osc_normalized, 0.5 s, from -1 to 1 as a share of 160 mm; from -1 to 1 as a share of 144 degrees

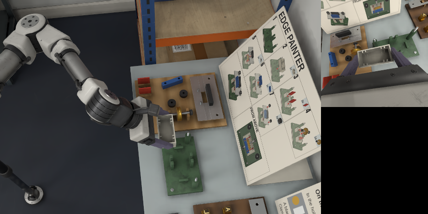R 770 -24 97, 68 -5 -73, -7 -100 0, 89. Base. Camera 685 -466 1017, 8 49 -87, 99 -17 -1

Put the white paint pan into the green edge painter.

[0.164, -0.414, -0.005, 0.001, -0.002, 0.006, -0.44, 0.000, 0.000, 0.000]
